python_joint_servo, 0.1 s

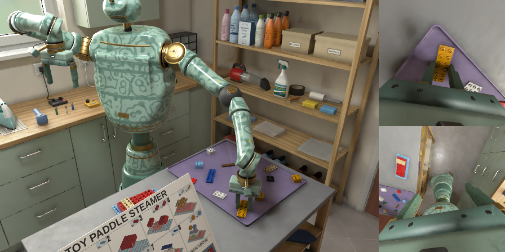R joints 126 25 -99 99 -96 111 -144, 403 -84 446, 0 0 -100, 0 -100 0, 110. L joints 43 65 -65 47 111 -72 -1, 372 634 20, 0 -1 -100, 3 -100 1, 31. Torso joints 449. Base. Camera 1313 772 838, -83 -31 -45, -35 94 -1
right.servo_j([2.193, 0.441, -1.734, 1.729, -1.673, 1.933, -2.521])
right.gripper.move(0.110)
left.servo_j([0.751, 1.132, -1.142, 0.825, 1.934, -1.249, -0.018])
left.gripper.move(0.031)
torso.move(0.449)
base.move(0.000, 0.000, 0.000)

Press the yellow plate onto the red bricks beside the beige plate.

right.servo_j([2.193, 0.441, -1.735, 1.727, -1.673, 1.933, -2.522])
left.servo_j([0.730, 1.150, -1.135, 0.834, 1.946, -1.238, -0.036])
left.gripper.move(0.026)
